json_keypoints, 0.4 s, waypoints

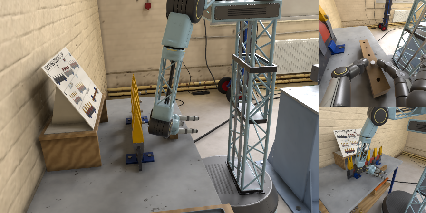R 365 238 62, -19 -91 -38, -97 23 -5, 21, tips 0 -23 176, 30 125 157, 0 21 178, -30 123 159. Camera 425 1503 660, -1 -93 -37, -100 2 -4
{"arm": {"points": [388.2, 347.0, 107.6, 385.0, 233.8, 63.1, 345.3, 243.0, 61.2], "thumb": [0.0, -23.4, 176.3], "index": [30.3, 124.5, 156.7], "middle": [0.0, 20.7, 178.2], "ring": [-30.3, 122.6, 158.9]}}

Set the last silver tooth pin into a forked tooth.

{"arm": {"points": [388.0, 347.0, 107.9, 374.8, 236.1, 62.7, 355.3, 240.6, 61.7], "thumb": [0.0, -15.8, 176.3], "index": [30.3, 124.6, 156.6], "middle": [0.0, 14.4, 178.2], "ring": [-30.3, 125.2, 156.4]}}
